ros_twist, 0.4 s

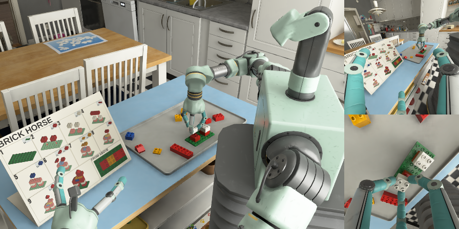R 321 -404 890, 0 0 -100, -85 52 0, 31, tips 0 -22 145, 22 11 146, -21 11 146. L 486 232 1116, 11 -98 -14, -91 -16 38, 142, tips 0 82 147, 71 -41 147, -71 -41 147. Base. Camera 203 729 1676, 15 -83 -54, -98 -19 1

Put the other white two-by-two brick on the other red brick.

right_twist: {linear: {x: -0.013, y: 0.003, z: -0.016}, angular: {x: 0.02, y: -0.01, z: -0.08}}
right_gripper: {position: 0.016}
right_thumb: {thumb_x: 0.000, thumb_y: 0.000, thumb_z: 0.000}
right_index: {index_x: 0.000, index_y: 0.000, index_z: 0.000}
right_middle: {middle_x: 0.000, middle_y: 0.000, middle_z: 0.000}
left_twist: {linear: {x: 0.000, y: 0.000, z: 0.000}, angular: {x: 0.00, y: 0.00, z: 0.00}}
left_gripper: {position: 0.142}
left_thumb: {thumb_x: 0.000, thumb_y: 0.000, thumb_z: 0.000}
left_index: {index_x: 0.000, index_y: 0.000, index_z: 0.000}
left_middle: {middle_x: 0.000, middle_y: 0.000, middle_z: 0.000}
cmd_vel: {linear: {x: 0.000, y: 0.000}, angular: {z: 0.000}}
